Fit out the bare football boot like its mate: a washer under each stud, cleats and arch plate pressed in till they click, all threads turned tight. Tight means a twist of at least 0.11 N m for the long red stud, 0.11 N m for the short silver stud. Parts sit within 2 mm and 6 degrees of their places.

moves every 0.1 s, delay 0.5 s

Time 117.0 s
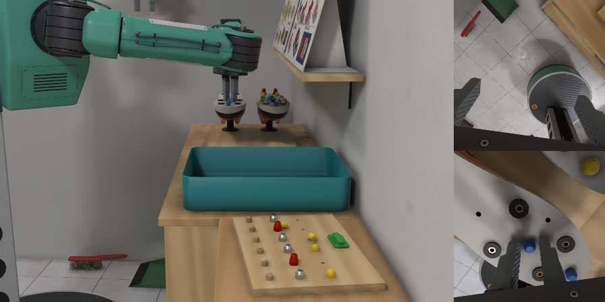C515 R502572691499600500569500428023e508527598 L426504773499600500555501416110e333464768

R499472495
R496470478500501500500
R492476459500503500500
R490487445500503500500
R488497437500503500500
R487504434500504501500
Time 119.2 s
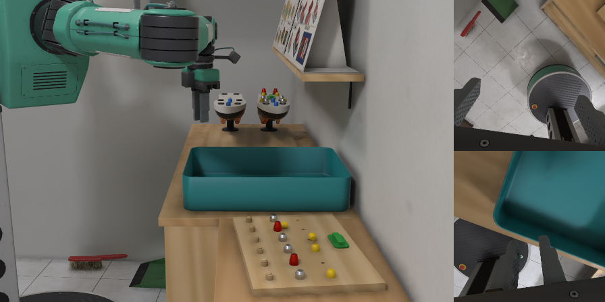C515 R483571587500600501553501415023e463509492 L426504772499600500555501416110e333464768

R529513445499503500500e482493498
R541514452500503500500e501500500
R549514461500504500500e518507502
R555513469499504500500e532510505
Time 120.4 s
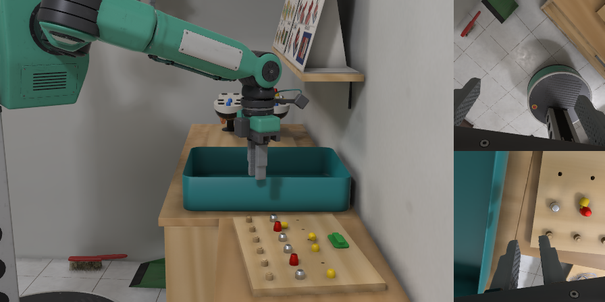C515 R520587525500600502537502407023e442502482 L426504772499600500555501416110e334464768

hold
R499499502
hold
hold
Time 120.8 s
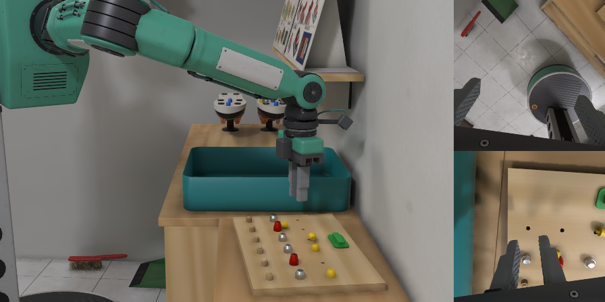C515 R538597518500600502532502405023e456508488 L426504772499600500555501416110e333464768

hold
R499498502
R498498503
hold
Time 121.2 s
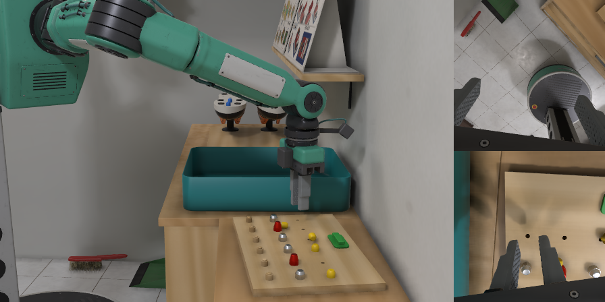C515 R538599519500600501532501405023e457508488 L426504772499600500555501416110e333464768

hold
R498499499500499500500
R492499491500496500500
R486498481500493500500
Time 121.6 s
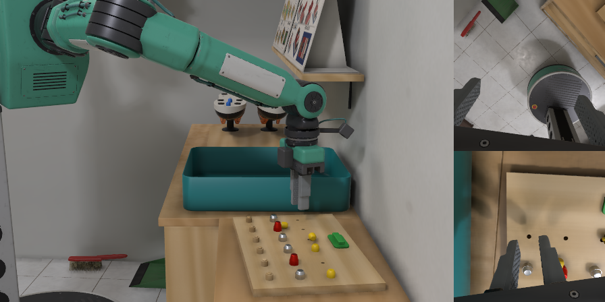C515 R538599519500600501532501405023e457508488 L426504772499600500555501416110e333464768

R486498469500492500500
R490499461500492500500
R501499461500492500500
R512499465500491500500
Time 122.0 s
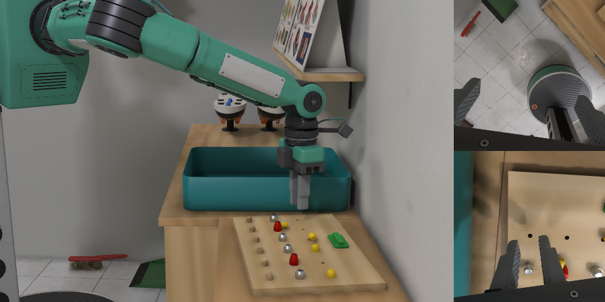C515 R537599518500600501534501406023e456508487 L426504772499600500555501416110e333464768

R515499475499491500500
R512499484499492500500
R506498492
hold
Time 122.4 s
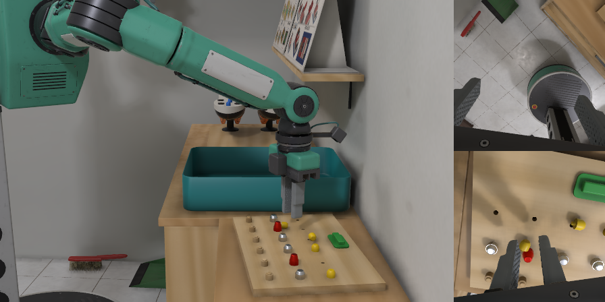C515 R534599503500600502546501411023e450505485 L426504772499600500555501416110e333464768

hold
hold
R501499486500497500500
R502499473500495500500e500505500
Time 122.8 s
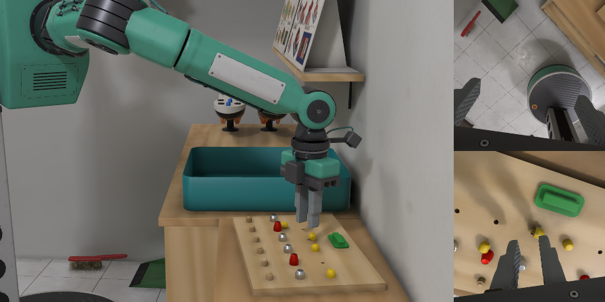C515 R539599495500600501555501417023e454506486 L426504772499600500555501416110e333464768

R502499472500495500500
R502498477500495500500
R500498487
hold
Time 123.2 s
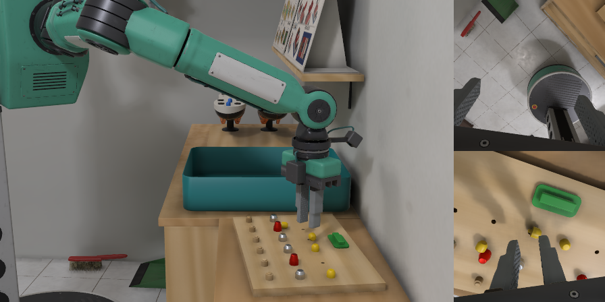C515 R540599492500600501557501418023e454507487 L426504772499600500555501416110e333464768

hold
hold
R499505500499499499500
R499511500
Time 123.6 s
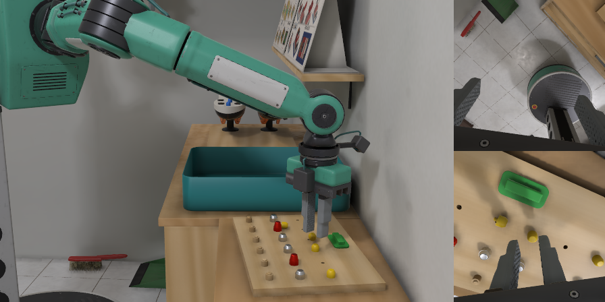C515 R541599482500600502562501421023e455508487 L426504772499600500555501416110e333464768

R499514501
R499513500
R499508500
hold
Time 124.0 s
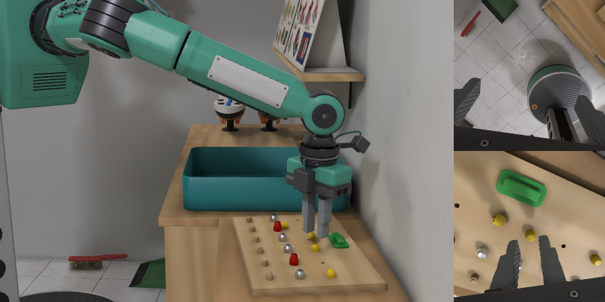C515 R541600482500600501562500422023e455508487 L426504772499600500555501416110e333464768

hold
hold
R499498500500500500477
hold
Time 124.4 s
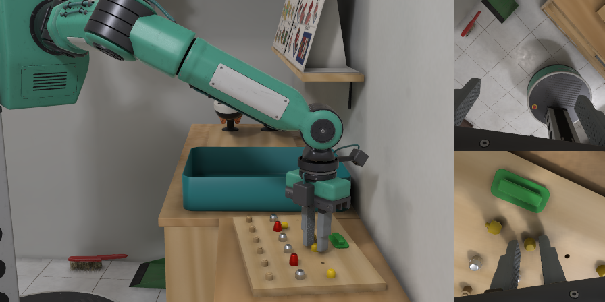C515 R541606482501600501563500422023e457509488 L426504772499600500555501416110e333464768

hold
hold
hold
hold
R498486501
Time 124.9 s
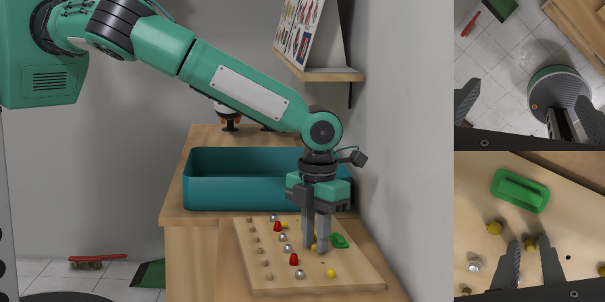C515 R541606482501600501563500422014e457509488 L426504772499600500555501416110e333464768

R496472503
R485463510
R473462519500499500500
R462468527500498500500e462485487
R455475533501497500500e458486488
R452480537501497501500e460486491
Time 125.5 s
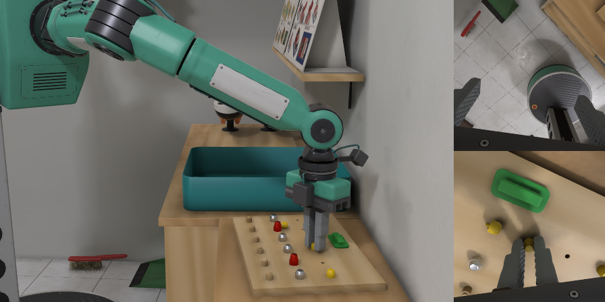C515 R541602483501600501563500422012e454507487 L426504772499600500555501416110e333464768

R451483540501498501500e464485494
R455485544501497501500e472487497
R460486549501497501500e478490498
R467487554500497501500e491494500
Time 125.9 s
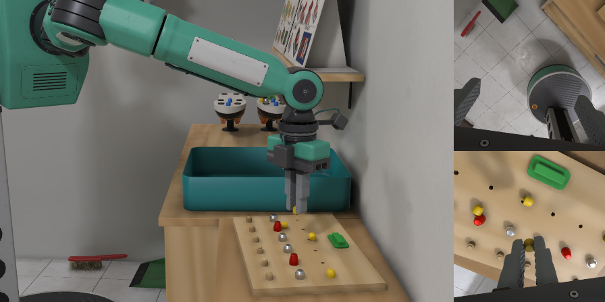C515 R528588492501600500564499423012e437500481 L426504772499600500555501416110e333464768

R473488558e501499500
R479489560501498500500e513504502
R485490562501497500500e522507501
R489492563501497501500e537512505
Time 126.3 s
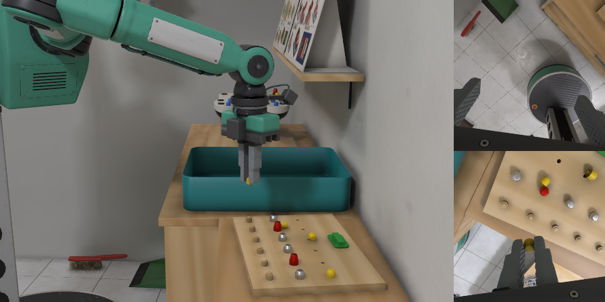C515 R508580510501600500568500426012e423495479 L426504772499600500555501416110e333464768

R493492563501497501500e546517508
R496493564501497500500
R498493564501498500500
R499493563501498500500
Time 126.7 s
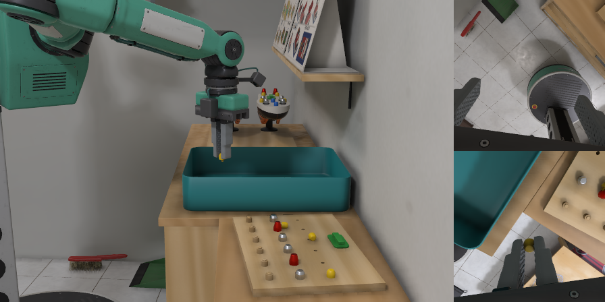C515 R497575535501600500570499429012e428495480 L426504772499600500555501416110e334464768

R499493563500497500500
R499493564500497500500
R499493564501497500500
R499493562501498500500
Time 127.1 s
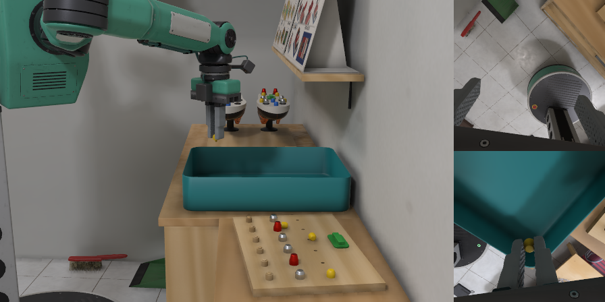C515 R494572563500600500573500432012e451504485 L426504772499600500555501416110e333464768

R498493562500498500500e552521559
R498492563500497500500
R499492563500497500500
R499493563501497500500
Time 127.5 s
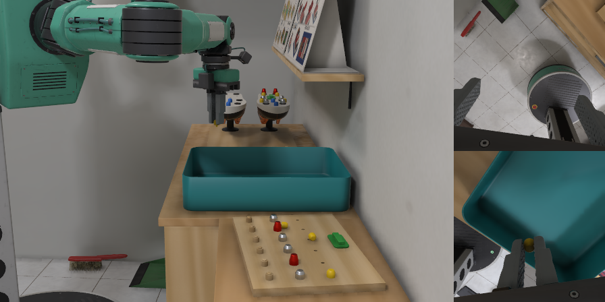C515 R494569591500600500576500435012e478517503 L426504772499600500555501416110e333464768

R498493563501497500500
R499493563
R499493562500498499500
R499493562500497500500e512487562
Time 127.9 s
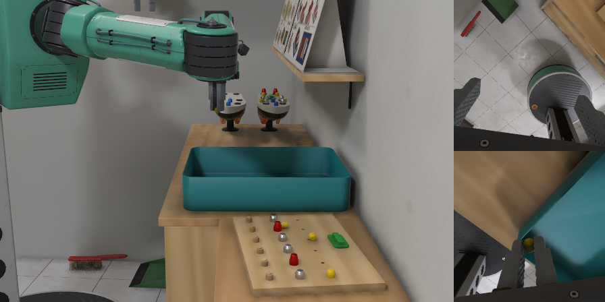C515 R494565619500600499579500438012e499525531 L426504772499600500555501416110e333464768

R499493562501497500500e507480561
R499493561501497499500e501489561
R499495560501497499500e497493559
R500502553501497500500e494498552
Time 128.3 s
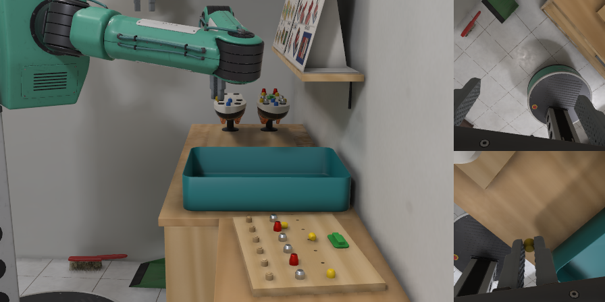C515 R494563648499600499581500441012e509527562 L426504772499600500555501416110e333464768

R501508543
R501515524501498500500
R500518506
R500512498
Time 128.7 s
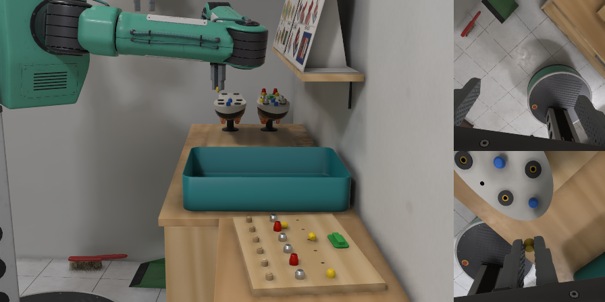C515 R493560676499600499583500445012e510521589 L426504773499600500555501416110e333464768

hold
hold
hold
hold
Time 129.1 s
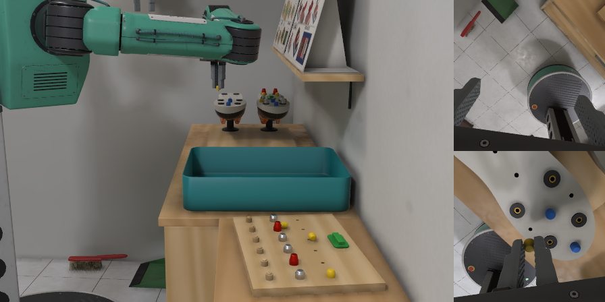C515 R493565692499600499585500448012e507523601 L426504773499600500555500416110e333464768

hold
R501499496
R501500496
hold
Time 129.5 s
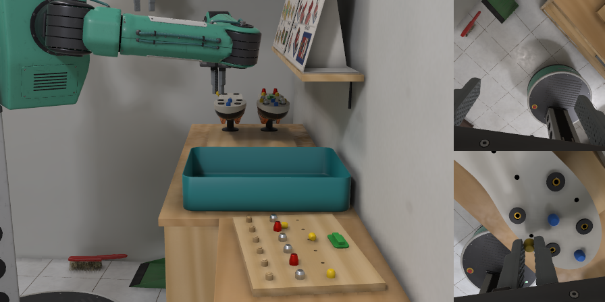C515 R493567692499600499585500448012e507524600 L426504773499600500555501416110e333464768

hold
hold
R499505498
R499511498
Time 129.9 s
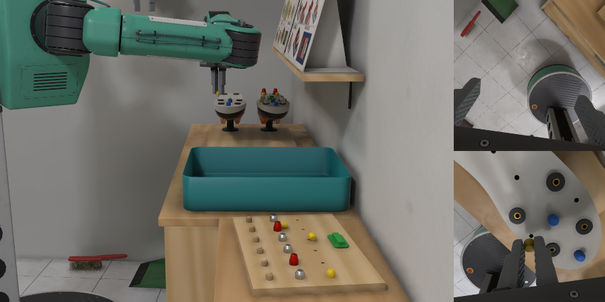C515 R493567692499600499585500448012e507524600 L426504773499600500555501416110e333464768

R500510498
R500507499
R499509499
R499512499
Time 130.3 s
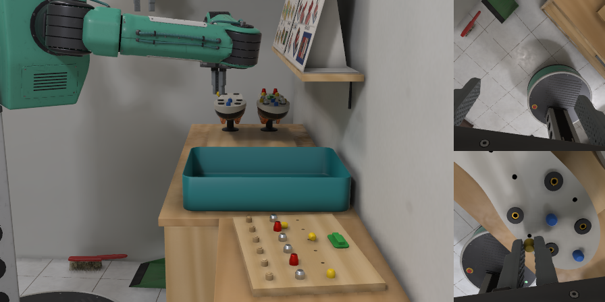C515 R493568691499600499585500448012e508525600 L426504773499600500555501416110e333464768

R500512498
R499514498
R499514498
R499512498
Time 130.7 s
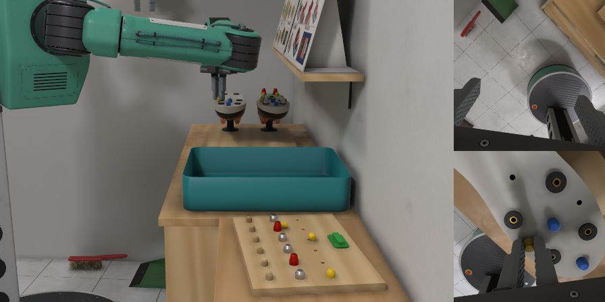C515 R493572691499600499585500448012e507527599 L426504773499600500555501416110e333464768

R499505498
R499498498
R499496499
hold
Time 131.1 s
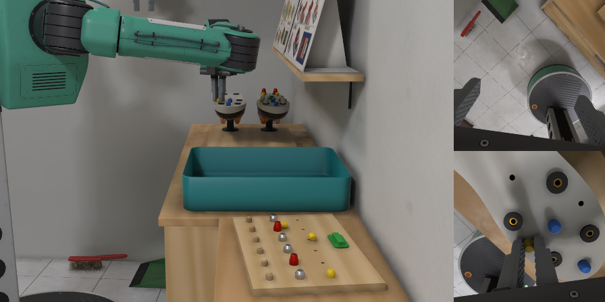C515 R493573691500600500585500448012e507527599 L425504772499600500555501416110e333464768

hold
hold
R499499499
hold
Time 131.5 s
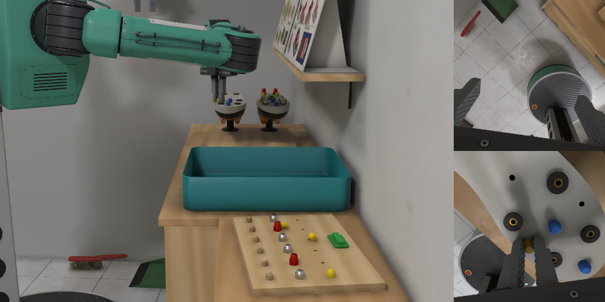C515 R493573691499600499585500448012e507527599 L426504773499600500555501416110e333464768

hold
hold
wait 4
R500499499500500500511
hold
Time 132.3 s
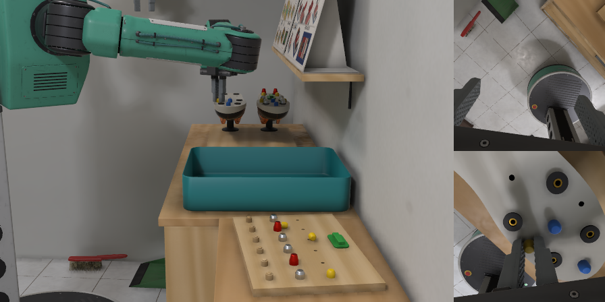C515 R493573691499600499585500448012e507527599 L426504773499600500555501416110e333464768

hold
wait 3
R499484498
R499469495
R497468478
